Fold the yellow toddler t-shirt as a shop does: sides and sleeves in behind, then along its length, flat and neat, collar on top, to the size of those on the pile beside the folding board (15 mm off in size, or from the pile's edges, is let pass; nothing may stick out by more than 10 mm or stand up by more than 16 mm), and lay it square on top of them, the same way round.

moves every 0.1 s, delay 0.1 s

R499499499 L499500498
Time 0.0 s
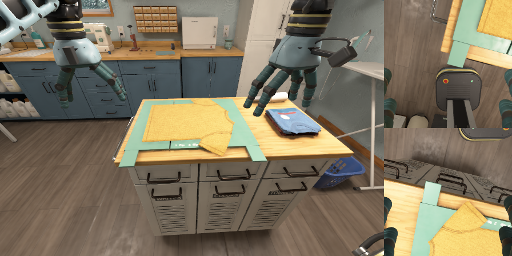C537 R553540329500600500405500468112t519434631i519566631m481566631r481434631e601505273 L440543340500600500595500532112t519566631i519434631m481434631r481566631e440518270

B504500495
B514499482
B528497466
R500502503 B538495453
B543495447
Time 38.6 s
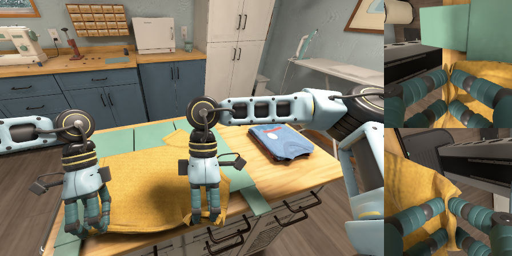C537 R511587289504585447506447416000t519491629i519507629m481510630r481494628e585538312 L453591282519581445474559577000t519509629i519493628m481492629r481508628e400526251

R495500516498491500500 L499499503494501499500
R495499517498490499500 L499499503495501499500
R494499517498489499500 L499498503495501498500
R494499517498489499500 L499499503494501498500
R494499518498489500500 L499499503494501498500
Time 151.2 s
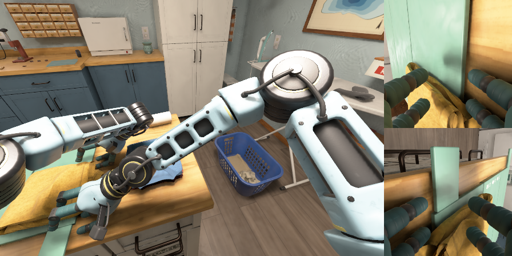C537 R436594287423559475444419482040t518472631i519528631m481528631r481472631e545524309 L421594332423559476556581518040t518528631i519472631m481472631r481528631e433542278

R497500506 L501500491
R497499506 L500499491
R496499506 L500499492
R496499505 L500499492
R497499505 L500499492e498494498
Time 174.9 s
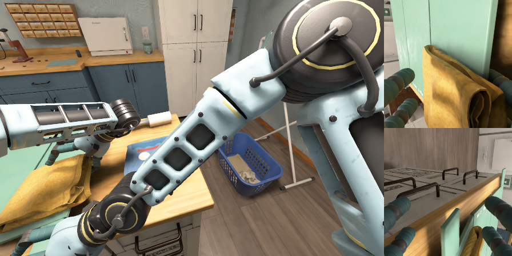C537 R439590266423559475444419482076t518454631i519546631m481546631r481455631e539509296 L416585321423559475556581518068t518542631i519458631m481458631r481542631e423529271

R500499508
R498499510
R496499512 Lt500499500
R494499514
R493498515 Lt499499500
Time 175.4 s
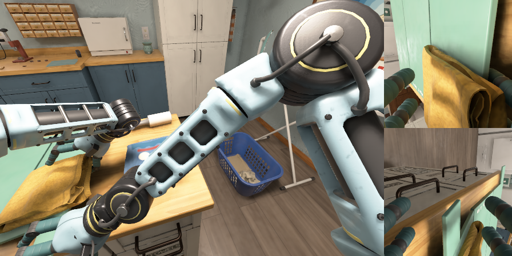C537 R439590270423559475444419482076t518454631i519546631m481546631r481455631e541511299 L416585321423559475556581518068t519542631i519458631m481458631r481542631e423529271

R492498517 Lr500499501
R491498517
R493498513
hold
R499499502 Lr500498500
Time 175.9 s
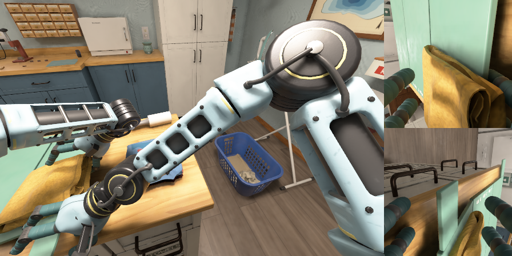C537 R436589276423559475444419482076t518454631i519546631m481546631r481455631e541515303 L416585321423559475556581518068t518542631i519458631m481458631r481542632e423529271

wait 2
Lr500499499
hold
R499500501
R498500504
R497500507
R497501508
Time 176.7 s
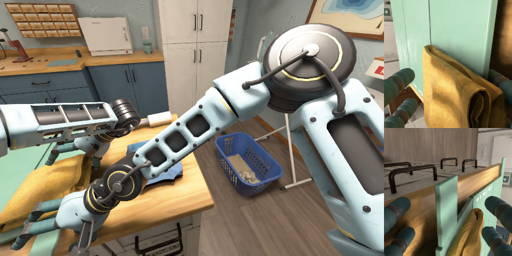C537 R435589277423559475444419482076t518454631i519546631m481546631r481455631e541516303 L416585321423559475556581518067t518542631i519458631m481458631r481542631e423529271

R497501509
R497500510
R497500510
R497500511
R496499512 Lt501500500
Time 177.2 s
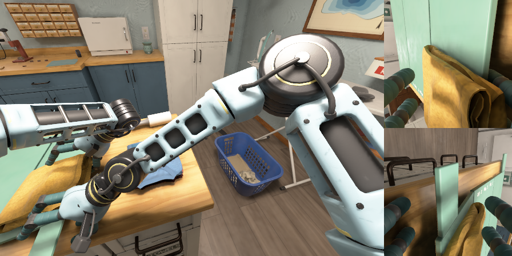C537 R433590281423559475444419482076t518454631i519546631m481546631r481455631e541519305 L416585320423559475556581518067t518542631i519458631m481458631r481542631e423529271

R496499512
R496499512
R496499512
R496500513 Lt499500500
R496500514
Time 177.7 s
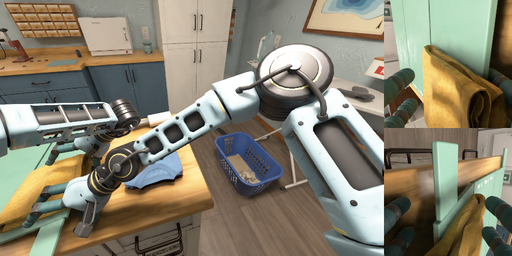C537 R431589286423559475444419482076t518454631i519546631m481546631r481455631e542522307 L416585320423559475556581518068t519542631i519458631m481458631r481542631e423529271

R496500515 Lr500500501
R496500515
R496499516
R496499515
R498499511 Lr500499500
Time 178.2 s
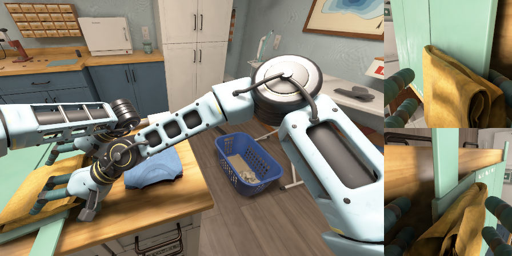C537 R429590292423559475444419482076t518454631i519546631m481546631r481455631e542526309 L416585320423559475556581518068t518542631i519458631m481458631r481543632e423529271

hold
Lt501500500
Lr500499499
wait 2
L501502499
L501505499
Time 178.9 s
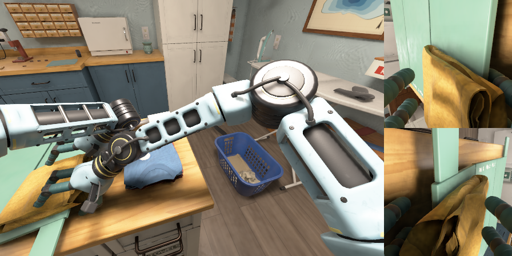C537 R429589295423559475444419482076t518454631i519546631m481546631r481455631e542528310 L416585320423559475556581518068t519542631i519458631m481458631r481542631e423529271

L501507499t499500500
L500507499
L501507499
L501506499
L501505499
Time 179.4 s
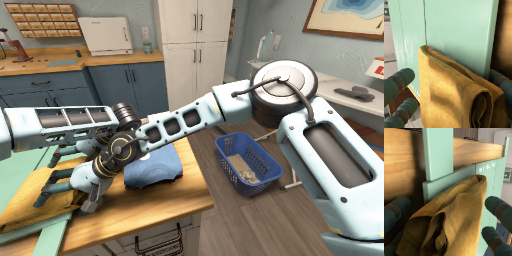C537 R429589295423559475444419482076t518454631i519546631m481546631r481455631e542528310 L416588320423559475556581518068t518542631i519458631m481458631r481542631e423531271

L501504499r500499501
L501503499
L501502499
L502502500
Lt501499500
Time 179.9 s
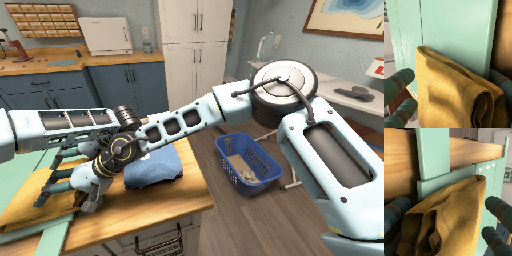C537 R429589295423559475444419482076t518454631i519546631m481546631r481455631e542528310 L417590321423559475556581518068t518542631i519458631m481458631r481542631e423532272

L503500500
L504500500
L505500500
L505499500t499500500r500499499
L504499500
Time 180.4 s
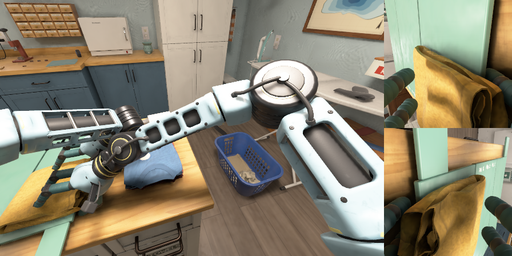C537 R429589295423559475444419482076t518454631i519546631m481546631r481455631e542528310 L418590321423559475556581518068t519542631i519458631m481458631r481542632e424532272

L504499500
L504499500
L504499500
L504499500
L504499500
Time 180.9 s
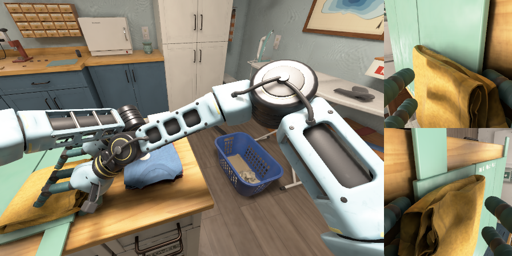C537 R429589295423559475444419482076t518454631i519546631m481546631r481455631e542528310 L419590321423559475556581518068t518542631i519458631m481458631r481542631e425532273

L504499500
L504499500
L503499500
hold
Lr500500501
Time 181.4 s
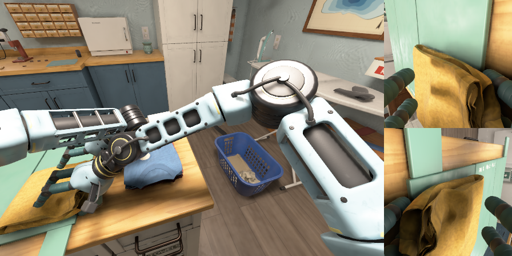C537 R428589295423559475444419482076t518454631i519546631m481546631r481455631e542528310 L420590322423559475556581518068t518542631i519458631m481458631r481542631e426533273

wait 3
R501499499t500502500i500495500m500496500r500504500 L501498499t500497500i500505500m500505500r500495500
R501498500t500508500i500487500m500487500r500512500 L502497500t500491500i500513499m500513499r500487499
R502496500t500513500i500479499m500479499r500521499 L502496500t500486498i500521497m500521497r500479497
R502496500t500515498i500478497m500478497r500522497 L502496500t500484498i500522496m500522496r500478496
R502496500t500515497i500480496m500480496r500520496 L502496499t500486498i500518497m500517497r500483497
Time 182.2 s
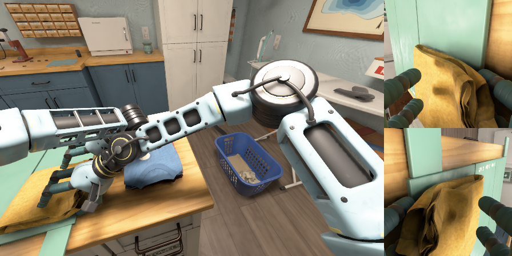C537 R429589295423559475444419482059t518461632i519536631m481536631r481464631e542528310 L421590322423559475556581518050t518534631i519468630m481468631r481532631e426533273

R501497499t500511498i500487497 Li500510498m500509498
R501497499t500504500i500498500m500498500r500502500 L501497498t500499501i500500501m500500501r500500501
R500498499t500496501i500509502m500509502r500492502 L500497498t500506501i500491502m500491502r500509502
R500498499t500491502i500516503m500515503r500485503 Lt500510502i500485503m500486503r500515503
R499499498t500494501i500512502m500511502r500489502 L499498498t500506501i500489502m500489502r500511502
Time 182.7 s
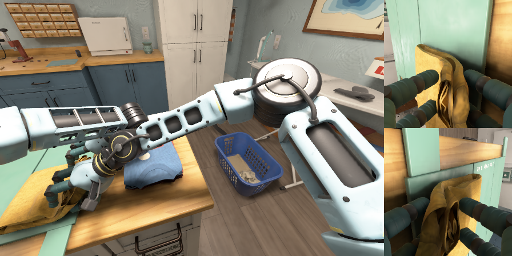C537 R429588296423559475444419482030t518474630i519520629m481520629r481479629e543527310 L421589322423559475556581518026t518524630i519482629m481481629r481519629e426532273

L498499498i500493502
R499500498t500501500i500499500m500499500r500501500 L498500498i500500501m500500501r500499500
R499501499t500506499i500491499m500491499r500510499 Lt500495499i500509499m500509499r500491498
R499501499t500511498i500483497m500483497r500517496 L499501499t500490498i500517496m500517496r500483496
R500502499t500514497i500479494m500479494r500521494 L500502499t500486497i500521494m500521494r500479494
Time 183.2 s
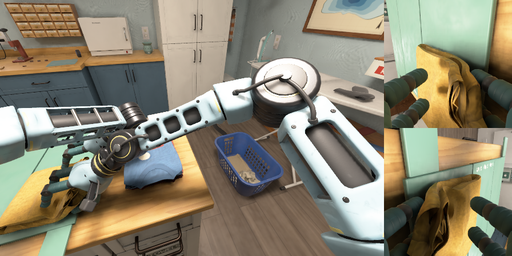C537 R428588295423559475444419482044t518469631i519529631m481529631r481471631e542527310 L420588322423559475556581518040t518529631i519473631m481473631r481527631e426532273

Rt500513497i500481494m500482494r500518494 Lt500488497i500518494m500518494r500482494
R501502499t500510498i500487496m500487496r500513496 L501502499t500491498i500512496r500488496
R502502499t500505500i500495500m500495500r500506500 L501502499t500496500i500504500m500504500r500495500
R502503500t500501502i500501503m500499502r500502502 L502502499t500500501i500498502m500501501r500498501
R503503500r500501501 L502502499t500499501i500499502m500502501r500497500
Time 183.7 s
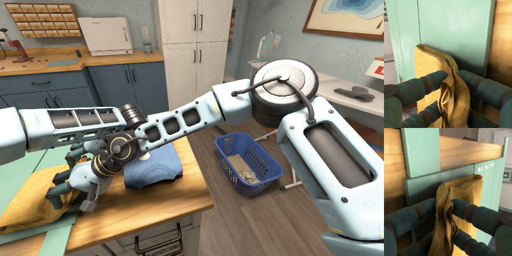C537 R428589295423559475444419482006t518486628i519508626m481510627r481490627e542528310 L420589322423559475556581518005t518514628i519493626m481490627r481511627e426532273

R503503500i500502502m500500501r500500501 L503502499t500499501i500498502m500502501r500498500
R503502500t500501500i500500501m500498500r500502500 L502502500i500500501m500503500r500497500
R503502499i500501501m500499500r500501500 L502502500t500494499i500507498m500509497r500490497
R503502499i500499500m500497500r500503500 L502502500t500493498i500510497m500511496r500488496
R502502499t500505498i500493497m500492497r500509497 L503502499t500491497i500512495m500514494r500485494
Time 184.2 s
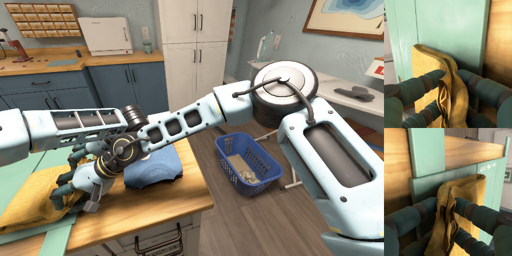C537 R429590296423559475444419482008t518486629i519510629m481511629r481489629e542528311 L421591322423559475556581518006t518513629i519491628m481490629r481511629e426533273

R502502500t500509497i500486494m500485494r500515494 Lt500493498i500509497m500512496r500487495
Rt500509497 L502501499t500495498i500506498m500509497r500490496
R502501499 Lt500497499i500503499m500506498r500493498
Rt500506498i500491496m500489495r500511495 Lt500498500i500501500m500504499r500495499
R501500499t500507498i500490496m500488495r500512495 Li500502499m500505498r500494498
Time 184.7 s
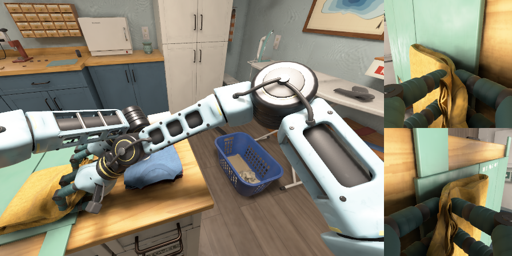C537 R430591296423559475444419482003t518488629i519508628m481510629r481490629e543529311 L422591322423559475556581518003t518512630i519493629m481490629r481511630e427533274

Rt500508497i500488495m500486494r500514494 Lt500493498i500509497m500511496r500488495
Rm500485493r500515493 Lt500489496i500514494m500516493r500483492
Rt500509497i500487494 Li500514493m500517492r500482491
Lt500489495i500514493
Rr500516493
Ri500486494m500484493
Rt500509496
hold
R500499499
R500495499501500497500r500517492 L500495499501500497500
R499491498502500494500t500510496 L499492499502500493500
R499488498503500491500 L499488498503500491500
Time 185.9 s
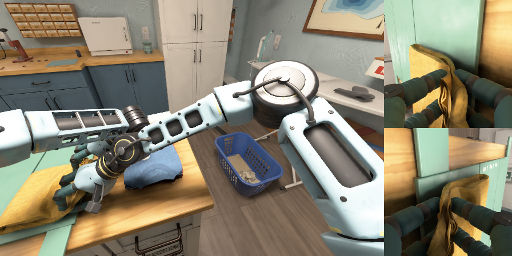C537 R430591296424560475443420482003t518489630i519508629m481510630r481491630e542528310 L422591322424560475557580518002t518511630i519493629m481491630r481510630e426533273

R499487498503500490500 L499487498504500490500
R499487499503500489500m500483492 L499486498504500489500
R499487499503500489500 L499486499504500489500
R499487499504500489500i500486493 L499486499503500489500
R499486498504500489500 L499487498503500489500
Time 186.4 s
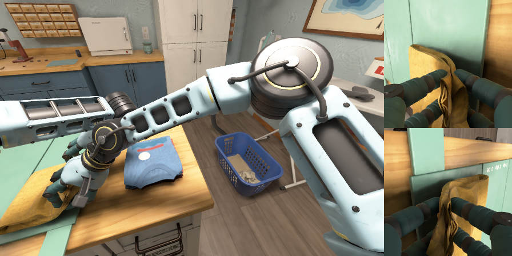C537 R429586296433571478432430479003t518488630i519508629m481509630r481490630e538520304 L421586322433571479568570522002t518512630i519493629m481491630r481510630e421529270

R499486498504500489500 L499486498503500489500
R499486498503500489500 L499486498503500489500
R499487499503500489500 L498487498503500489500e489491489
R499487499503500489500i500486493 L499487499503500489500e491490489
R499487499504500489500 L499487499503499489500e492489488
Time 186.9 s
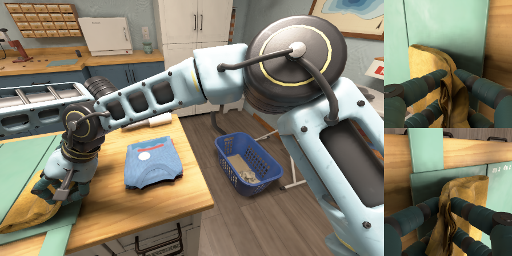C537 R429581295445581482422442475003t518488630i519507629m481509630r481490630e533514297 L421581322445581482578558524002t518512630i519493629m481491629r481510630e416527265

R499487498504500489500 L499487499504499489500e491491489
R499486498504500490500 L499486498504500489500e490492488
R499487498503500490500 L499487498504500490500
R500490499502500493500 L500490499502500492500
hold
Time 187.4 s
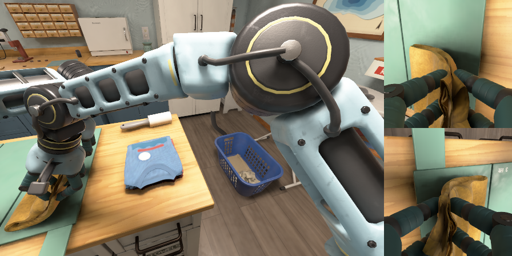C537 R429577295457589486415455473003t518488630i519507629m481508629r481490630e527512291 L420577321457589487585545528002t518512630i519493629m481491629r481510630e412523260

hold
R501499499 L501499499
hold
hold
R501499499 L501499499
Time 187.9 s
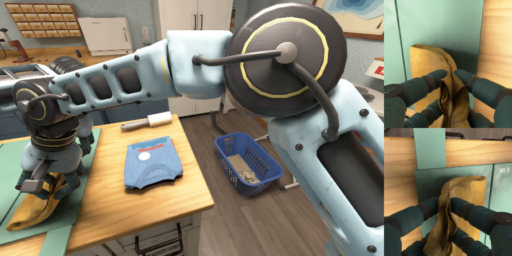C537 R429576295459590487414457472003t518488630i519507629m481508629r481490631e525512290 L420576321460591487586542528002t518512630i519493629m481491629r481510630e411523259

R502496500e499498500 L501495500e501497501
R502490500e499491501 L502489500e501491501
R502481499e499483501 L502481499e500483501
R501473499e499477501 L501473499e500476501
R501466499e499473500 L501467499e501472500
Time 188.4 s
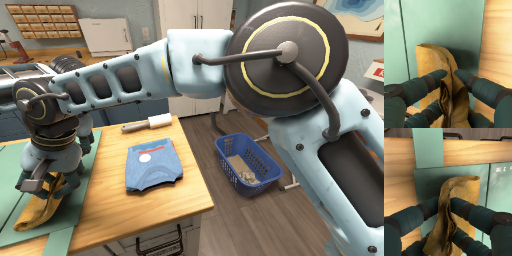C537 R429576295459590487414457472003t518488630i519507629m481508629r481490631e526513290 L420576321460591487586542528002t518512630i519493629m481491629r481510630e411523259

R501465499e499472500 L501465499e501471500
R501468499e499472500 L502467499e501471501
R502470499e499472501 L502470499e501472501
R502472500e499473501 L501471499e501472501
R502472500e499474501 L501472499e501473501
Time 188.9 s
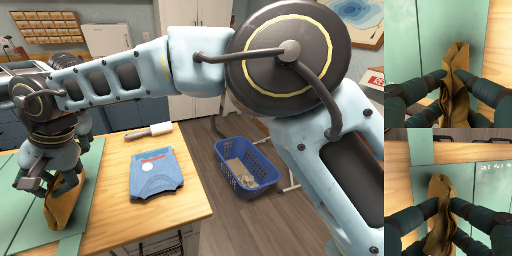C537 R429574295459590487414457472003t518488630i519507629m481508629r481490631e526512289 L420574321460591487586542528002t518512630i519493629m481491629r481510630e411523259

R501473499e499474501 L501472499e501474501
R501472499e499474501 L501472499e501474501
R501472499e499474501 L501472499e501473501
R502472499e499474501 L501472499e501473501
R502474499e499475501 L502474500e500474502
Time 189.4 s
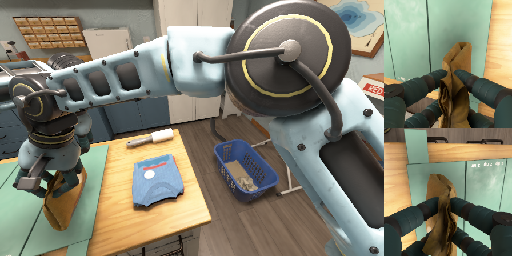C537 R429574295459590487414457472003t518488630i519507629m481508629r481490631e526512289 L420574321460591487586542528002t518512630i519493629m481491629r481510630e411523259

R502479499e498476502 L502479500e500476502
R501486499e498484502 L502486499
R501493499 L501493499
hold
hold
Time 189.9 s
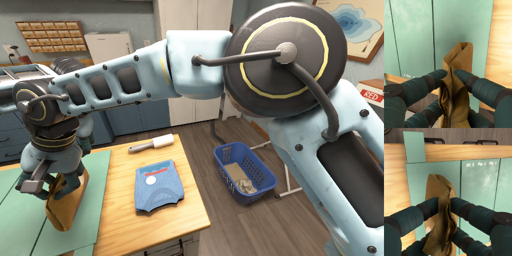C537 R428576295459590487414457472003t518488630i519507629m481508629r481490631e525512290 L420576321460591487586542528002t518512630i519493629m481491629r481510630e411523259

hold
hold
hold
hold
hold
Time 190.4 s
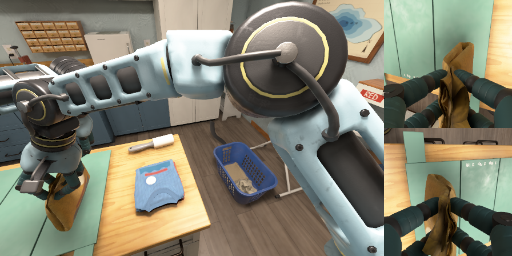C537 R429576295459590487414457472003t518488630i519507629m481508629r481490631e525512290 L420576321460591487586542528002t518512630i519493629m481491629r481510630e411522259

hold
hold
hold
hold
hold
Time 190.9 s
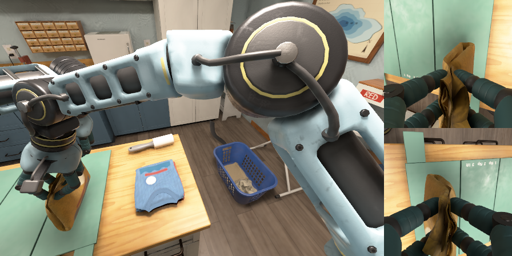C537 R429576295459590487414457472003t518488630i519507629m481508629r481490631e525512290 L420576321460591487586542528002t518512630i519493629m481491629r481510630e411522259

R504499501501498498500 L502499500501498499500
R507499503501496497500 L503499501501495498500
R509499504501493496500 L503499502502493497500
R511499505501492496500 L503499503502492496500
R512499506502492496500 L504499503502492496500
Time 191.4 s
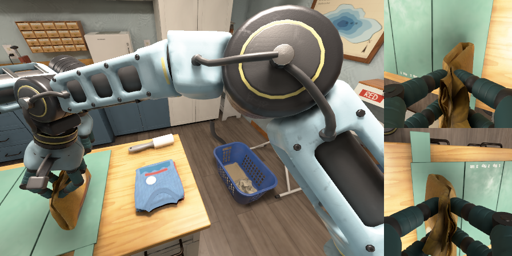C537 R430576296463592486414460468003t518488630i519507629m481508629r481490631e525512290 L421576322463592486586540533002t518512630i519493629m481491629r481510630e411523259

R512499507502491496500 L504499503502492496500
R513499507502491496500 L505499503502491496500
R513499507502491496500 L505499504502491496500
R513499508502491495500 L505499504502490495500
R514499509503490495500 L505499504503490495500
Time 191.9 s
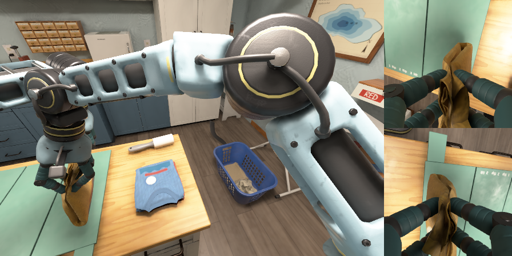C537 R435576299470594484417466456003t518488630i519507629m481508629r481490631e526514292 L422576324470594484583534544002t518512630i519493629m481491629r481510630e411524260

R514499509503489495500 L505499504503490496500
R515499509503489495500 L506499504503489496500
R515499509503489495500 L507499504503489496500
R516500510503489495500 L507499504503489495500
R516499511504489496500 L507499504504489495500
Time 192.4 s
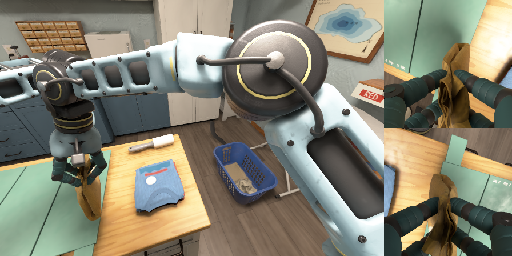C537 R440576303478596484422473443003t519488630i519507629m481508629r481489631e526515293 L424576326478596484578527557002t518512630i519493629m481491629r481510630e412525262

R517499511504488496500 L507499504504488495500
R518499512504487495500 L508499505504487496500
R519499513504487495500 L510499505504487496500
R520499515505486495500 L511499505505486496500
R521500516505486495500 L511499506505486496500
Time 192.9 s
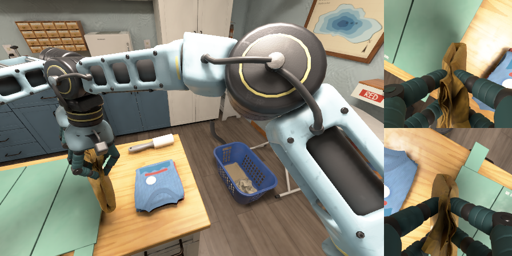C537 R446576309487598486432481430003t519488630i519507629m481508629r481489631e527515295 L427576328487598486569519570002t518512630i519493629m481491629r481510630e412526262

R521500517505485496500 L512499506505485496500
R522500517506485496500 L513499506506485495500
R522499518506484496500 L514499506506484496500
R523499518506484496500 L514499506506484496500
R522499518506484496500 L514499505506484496500
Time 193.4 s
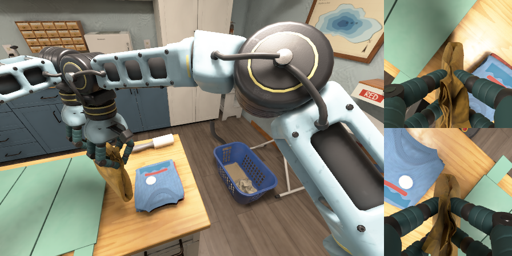C537 R454576316494599492447490416003t519488630i519507629m481508629r481489631e530515297 L432576331495600492553510584002t518512630i519493629m481491629r481510630e412526262

R521499519506485496500 L514499505506485496500
R521500518507485496500 L514499505507485497500
R520500518507485497500 L514500505507485497500
R519500517507485497500 L513500504507485498500
R518499517507486498500 L513500504507486498500
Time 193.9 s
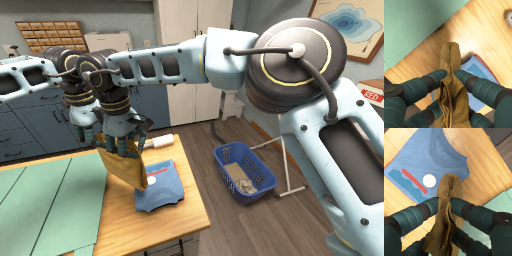C537 R462576324500600500466500406003t519488630i519507629m481508629r481489631e534514298 L437576334500600500534500594002t518512630i519493629m481491629r481510630e411526262

R517499516507486498500 L512499504507486498500
R516500516507487498500 L512499504506487498500
R515500515507487498500 L512499503506487498500e502494498
R514500515507487499500 L512500503507487498500
R514500515507487499500 L512500503507487499500
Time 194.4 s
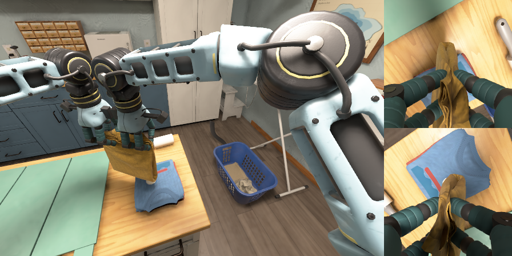C537 R468576331501600509484509402003t519488630i519507628m481508629r481489631e539513299 L441576336501600509516491598002t518512630i519493629m481491629r481510630e411525260

R514500515507487499500 L512500503507487499500
R513500515507488499500 L512500503507487500500
R513500514507488499500 L512501502507488500500
R512500514507488500500 L512501502507488500500
R512500514507488500500 L512501502507488500500
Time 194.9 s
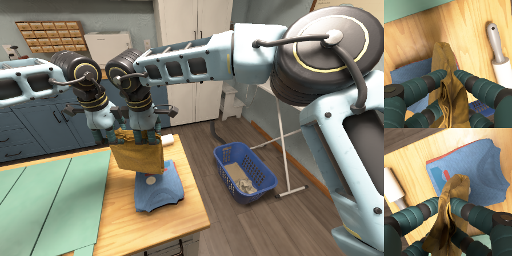C537 R473576338500598518501518402003t519488630i519507628m481508629r481489631e544512301 L446577338499598519499481598002t518512630i519493629m481491629r481510630e411522259

R511501514507488501500 L512500503506488500500
R511501513506488501500 L512500503506488500500
R511501513507488501500e513498501 L512501503506489501500
R510501513507488501500 L512501502507489501500
R510501513507489501500 L511501502507489502500
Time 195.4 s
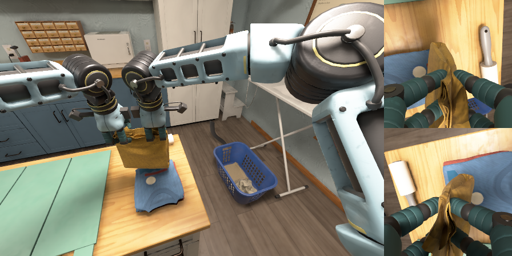C537 R477577344495596527517527405003t519488630i519507628m481508629r481489631e549511302 L450577340495596526483473595002t518511630i519493629m481491629r481510630e413520259

R509500513507489501500 L511500502507489501500
R509501513506489502500 L510501503507489502500
R508501512506490502500 L510501503507490501500
R506501508505493501500 L507501501505493501500
R503500504503496501500 L505500500
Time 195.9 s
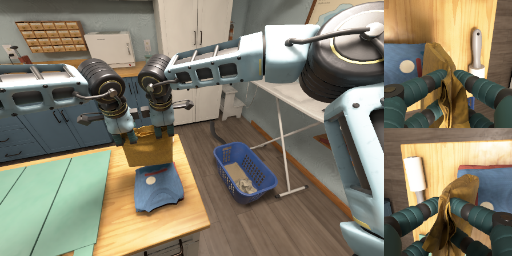C537 R480578350488593534530536411003t519488630i519507628m481507629r481489631e555511302 L454578341489593534470464589002t518511630i519493629m481491629r481510630e417517260

hold
hold
L500499499500499500500
hold
hold
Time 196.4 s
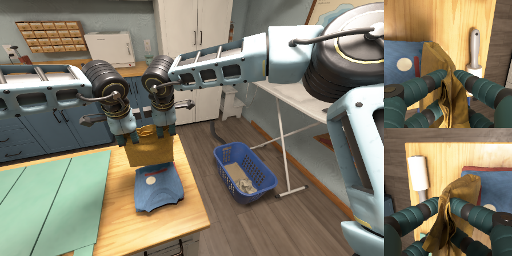C537 R480578351487593535532537413003t519488630i519507628m481507629r481489631e557511303 L454578342488593535468463587002t518511630i519493629m481491629r481510630e418517260

hold
hold
hold
hold
hold
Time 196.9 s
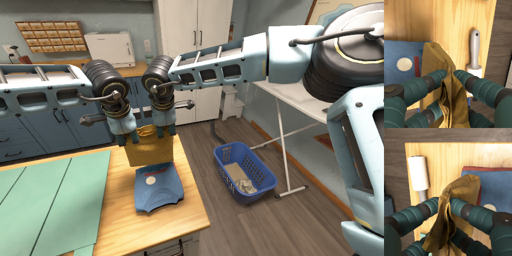C537 R480578351487593535531537413003t519488630i519507628m481507629r481489631e557511303 L454578342487593535468463587002t518511630i519493629m481491629r481510630e418517260

hold
hold
hold
hold
hold
